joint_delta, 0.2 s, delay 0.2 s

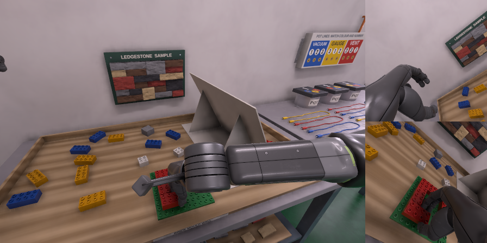R joints 112 22 -94 116 64 -76 79, 459 31 43, 0 2 -100, 94 35 1, 27, tips 14 24 124, 23 66 125, 6 66 125, -10 42 56, -22 42 51. L joints 120 65 -50 118 58 -109 50, 449 366 360, 49 18 -85, -80 -30 -53, 50, tips 15 -14 124, 23 -80 126, 6 -80 126, -10 -40 66, -22 -40 59. Torso joints 179. Base. Camera 175 6 427, 88 4 -48, 4 -100 -1

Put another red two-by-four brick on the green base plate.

R510500511496517493492507t500497500i500504500m500504500r500499501l500500500 L500500500500500500500499t500500500i500500500m500500500r500500500l500500500 B500500500
